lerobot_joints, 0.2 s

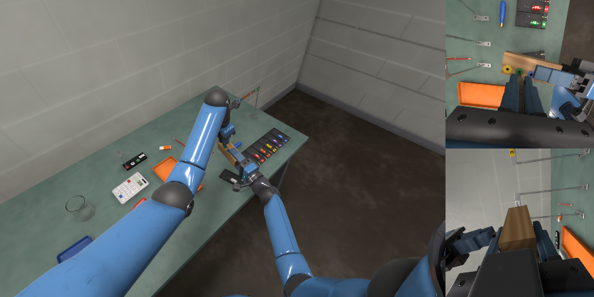R joints 3 3 81 108 -32 -22, 643 -131 200, 88 46 7, 9 -2 -100, 46. L joints -28 51 60 2 -99 149, 662 -96 273, 17 -13 -98, -85 -52 -8, 11. Torso joints 801. Base. Camera 108 -11 874, 65 -9 -76, -14 -99 0
{"right_j1.pos": 2.9, "right_j2.pos": 2.7, "right_j3.pos": 81.3, "right_j4.pos": 107.6, "right_j5.pos": -32.2, "right_j6.pos": -21.7, "right_grip.pos": 49, "left_j1.pos": -27.5, "left_j2.pos": 50.7, "left_j3.pos": 60.1, "left_j4.pos": 2.0, "left_j5.pos": -98.8, "left_j6.pos": 149.0, "left_grip.pos": 12, "t1.pos": 801.4, "forward.pos": 0.0, "left.pos": 0.0, "turn_left.pos": 0.0}

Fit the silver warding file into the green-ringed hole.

{"right_j1.pos": 3.0, "right_j2.pos": 2.7, "right_j3.pos": 81.3, "right_j4.pos": 107.7, "right_j5.pos": -32.2, "right_j6.pos": -21.8, "right_grip.pos": 32, "left_j1.pos": -28.3, "left_j2.pos": 54.9, "left_j3.pos": 52.2, "left_j4.pos": 0.0, "left_j5.pos": -99.1, "left_j6.pos": 149.6, "left_grip.pos": 0, "t1.pos": 801.5, "forward.pos": -0.1, "left.pos": 0.0, "turn_left.pos": 0.0}
